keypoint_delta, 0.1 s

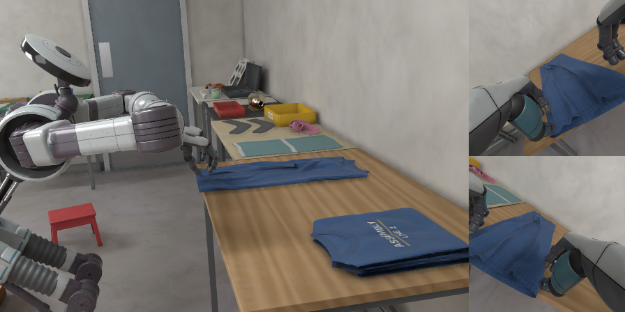R -143 520 1614, 18 98 4, 97 -18 14, 24, tips 22 36 154, 30 80 155, 6 80 154. L -182 534 1834, 20 98 3, -97 20 -14, 24, tips 22 -36 153, 30 -80 155, 6 -81 154. Base. Camera 608, -1 28 96, 100 5 0

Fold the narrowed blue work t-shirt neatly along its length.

R490519509507501501515494503t500500500i500500500m500501500 L488516496508501500516494502t500500500i500500500m500500500 B500500500
